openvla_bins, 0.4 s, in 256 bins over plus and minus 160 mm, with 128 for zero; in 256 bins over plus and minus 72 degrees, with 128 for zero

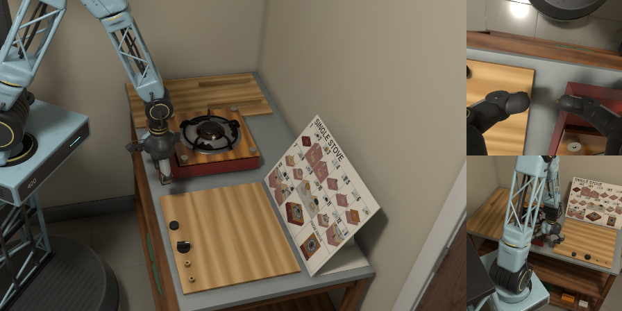R -232 58 1669, -7 74 67, -38 -63 67, 35, tips 0 -30 158, 30 124 157, 0 28 160, -30 123 158. Base. Camera 1247, 8 -75 -65

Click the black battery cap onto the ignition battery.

150 181 77 123 175 170 65 128 128 128 128 128 128 128 128 128 128 129 127 128 128 128
